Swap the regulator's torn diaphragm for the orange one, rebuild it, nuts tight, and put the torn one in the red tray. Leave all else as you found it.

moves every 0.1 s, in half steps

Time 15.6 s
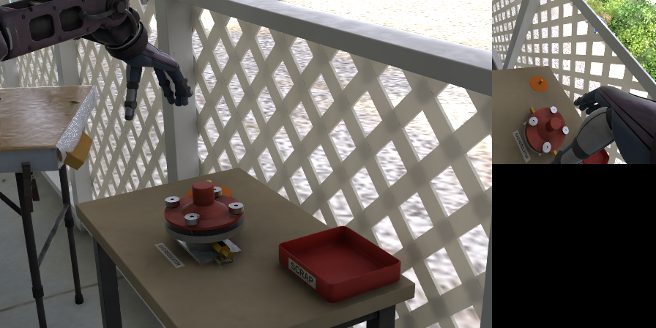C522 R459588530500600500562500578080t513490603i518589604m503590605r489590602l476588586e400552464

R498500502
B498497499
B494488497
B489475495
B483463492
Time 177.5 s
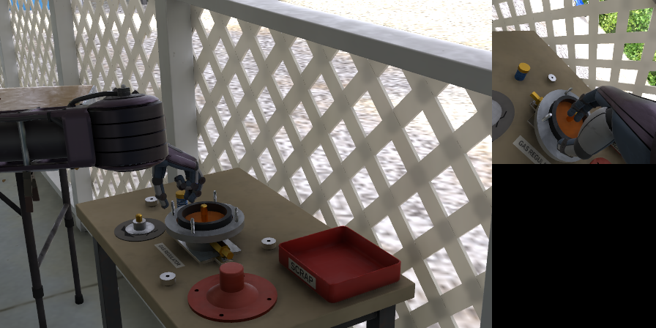C522 R465631540500600500582500557034t512516605i520563605m505563605r492534555l482532550e461574462

R445488553500460500500
R443500555500460500500
R443510553500460500500
R445518553500460500500
R450530548500460500500
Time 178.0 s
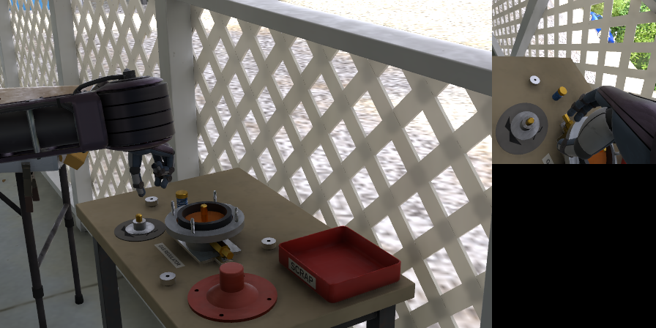C522 R452631553501600500559500581034t512516605i520563605m505563605r492534555l482532550e462572472

R455542543500460500500
R469552528500464500500e502520530
R481554516500472500500
R491536506500484500500
hold
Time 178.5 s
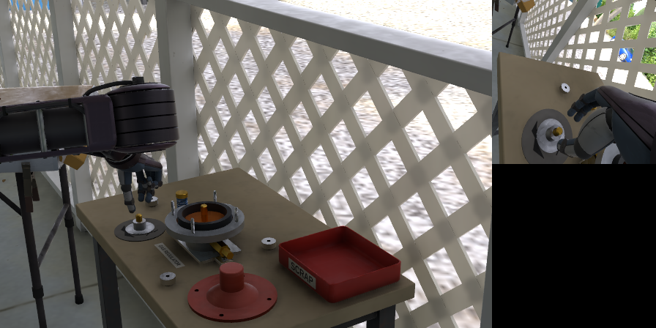C522 R446642559501600499536500593034t512516605i520563605m505563605r492534555l482532550e463577479

R498502500
hold
hold
R498518500
R498538500
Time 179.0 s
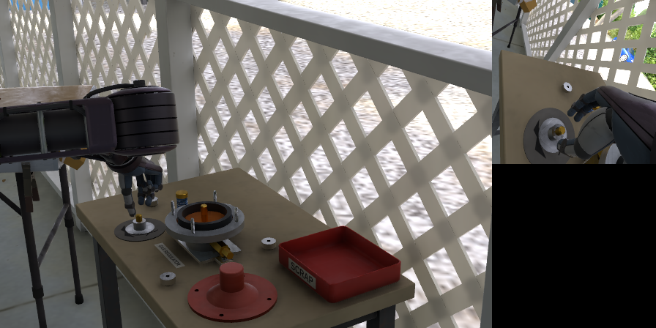C522 R446645559501600500536500593034t512516605i520563605m505563605r492534555l482532550e463577479

R498550500
R498544500
R498526500
R498510500
hold
hold
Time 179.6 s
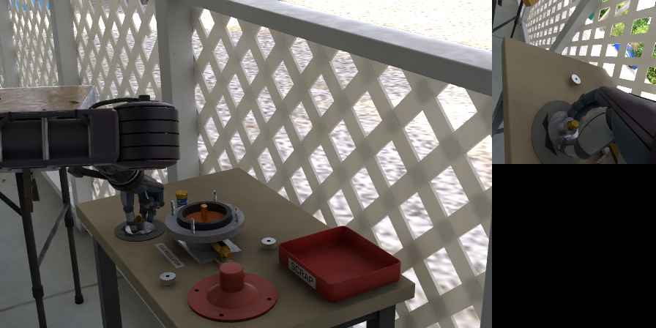C522 R446652559501600500536500593034t512516605i520563605m505563605r492534555l482532550e463583480

Rt500507500i500494500m500495500
R496500501
Ri500494500m500495500
Rt500505500i500494500m500495500
Rt500504500i500494500m500495500
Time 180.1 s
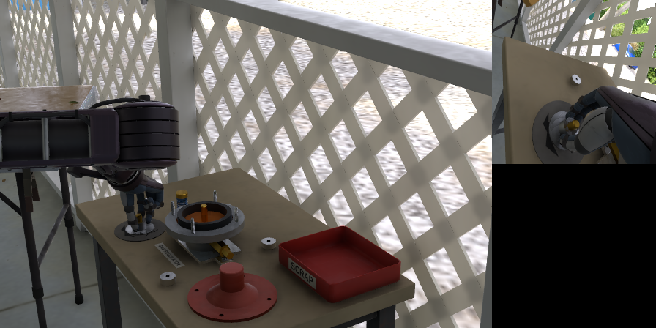C522 R446652559501600500536500593020t512523605i520555606m505556605r492534555l482532550e463583480

Rt500504500i500494500m500495500
R498498500t500499500i499499500m500495500
Rt500502499i499498499m500499500
Rt501508498i499495498m500498499
Rt501514496i499493498m500497498r500500498l501501498
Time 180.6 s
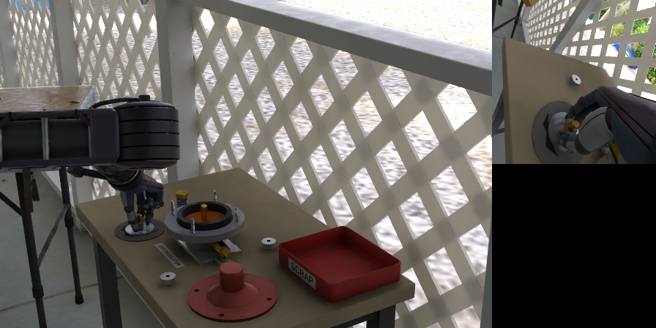C522 R446652559501600499536500593018t512523605i520553606m505553605r492534555l482532550e463583480

Rt502516496i499492498m500495498
Rt501514496r500500497
Ri499491498l500500498
Rt501509498i499493498m500497499r500500498
Rr500500498l500500498
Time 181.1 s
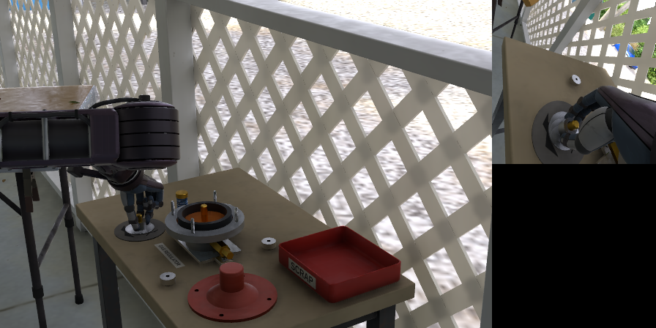C522 R446652560501600500536500593016t512524605i521553606m506553605r492533552l482533547e463583480

Rr500500498l500500498
Rr500500498
hold
Rr500501498l500501498
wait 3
Rt502510497r500501499l500501500
R498490500
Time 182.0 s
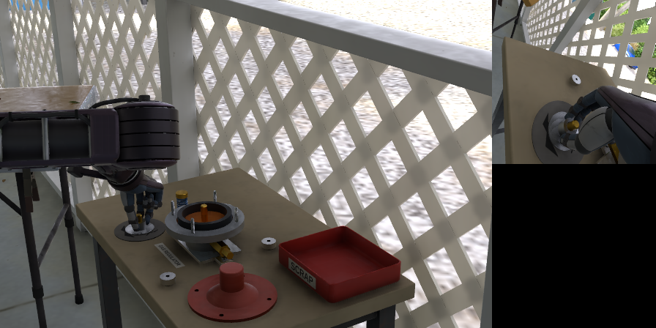C522 R446652560501600500536500593017t512524605i521553606m506553605r492534548l482534543e463583480

R496476501
R498458500
R498444500e500462488
R508430497e497454482
R520420488t502512497i499492498m499496498r500501499e495448464
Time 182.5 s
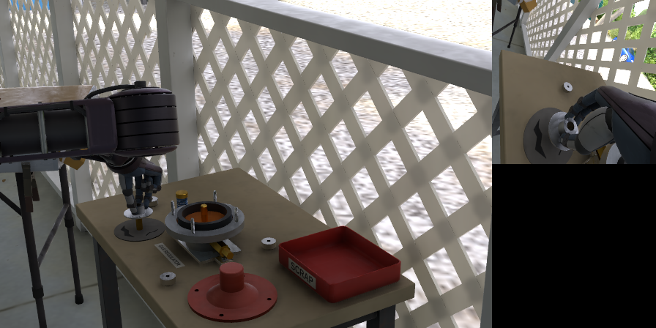C522 R446642559501600500536500593017t512524604i521553606m506553605r492535548l482535543e463576479

R541420478t502513497m499495498l500500499
R561428466
R578448457i498491497
R587464451
R591482451500500500500
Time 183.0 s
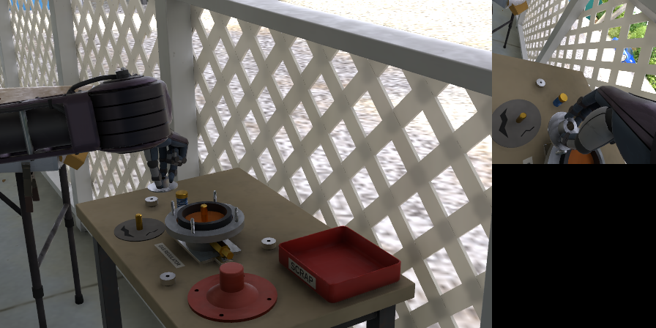C522 R461627551500600500536500593016t513524605i521553606m505552605r492536547l481535542e461571464

R589496453
R574512460
R552526472e496512480
R526526485e499506492
R509516494
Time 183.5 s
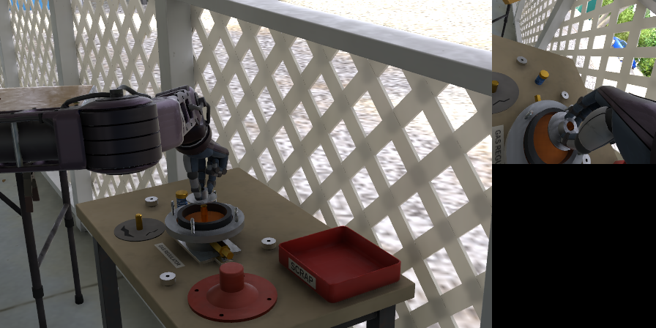C522 R477630543500600500536500593016t513524605i521553606m505552605r492536547l481535542e459574456

hold
hold
hold
R498500502
R500506502
R500518502
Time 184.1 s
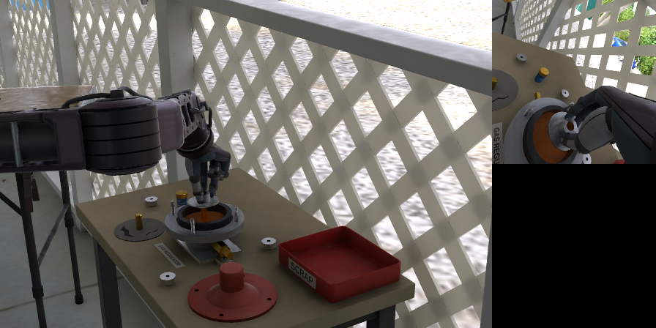C522 R478632543500600500536500593016t513524605i521553606m505552605r492536547l481535542e459574456

R498528500
R498532500
R498532500
R498528500
R496520501
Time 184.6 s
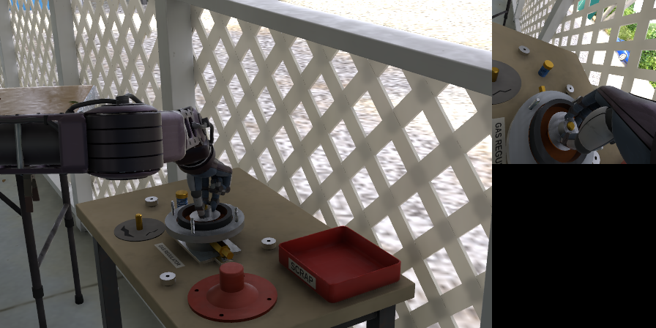C522 R478639543500600500536500593016t513524605i521553606m505552605r492536547l481535542e460576457

R496510501t501513496
hold
R498500500
hold
hold
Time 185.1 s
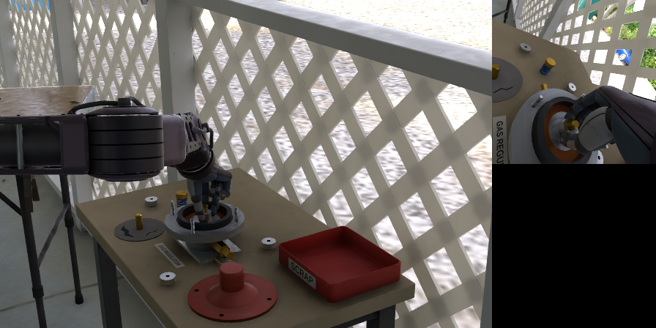C522 R478640543500600500536500593016t512524605i521553606m505552605r492536547l481535542e460577458

Rt500507498i499496499m500498499
Rt501500500i500500501m500499500
Rt500498500i500502500m500502500
Rt500496500i500504500m500504500
Rt500492500i500510499m500510500r500500501l500500501
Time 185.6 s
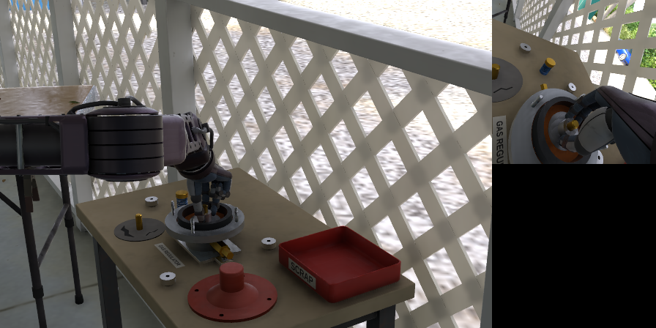C522 R478640543500600500536500593022t512521605i521556606m505555605r492536547l481535542e460577458

Rr500497503l501498504
Rt501496500i499505499r500498505l500499503
Rr500499503l501498505
Rr500500502
Rm501500500r500501503l501499503
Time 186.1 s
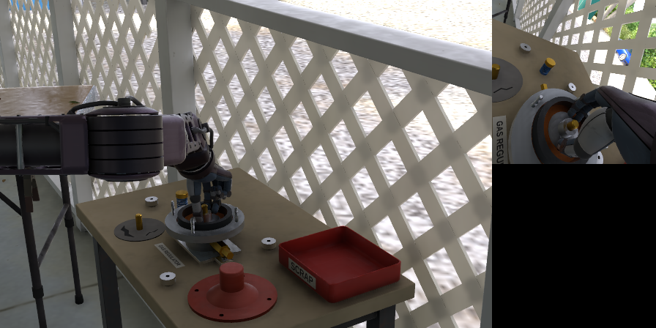C522 R478640543501600500536500593034t513515605i520563605m505563605r492534551l482533548e460577457

hold
Rr499500503l500500501
Rl500500501
hold
Rr500500501
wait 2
R498480500m500501500
R496460503
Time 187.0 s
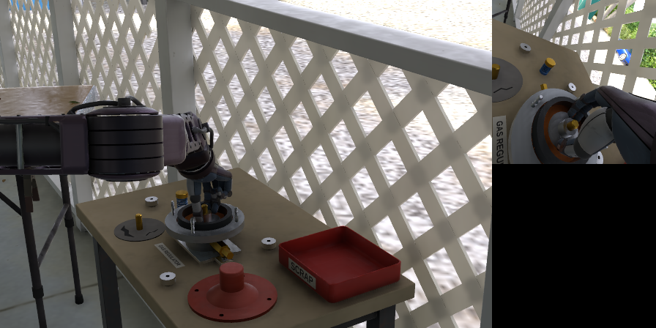C522 R478640543500600500536500593034t513515605i520563605m506563605r491534555l482533550e460577457

R496444509500502500500
R490442520500506500500
R480456548500512500500e506468542
R468472579500518500500e512470573
R460496603500522500500e513478603
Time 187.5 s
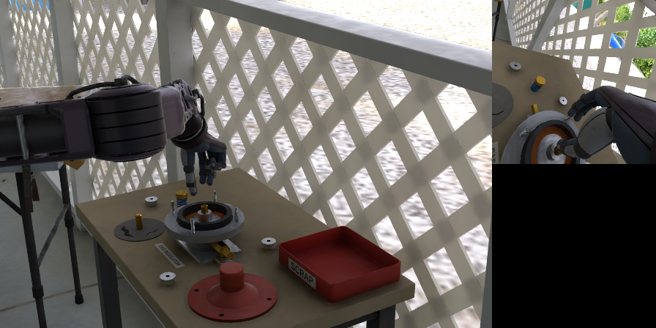C522 R475629551500600500542500591035t513515605i520563605m506563605r491534555l482533550e461571464

R458514612500524500500e508490621
R458530612500524500500e501500626
R460538603500524500500e494510619
R468546577502520500500e491522595
R479548549502514498500
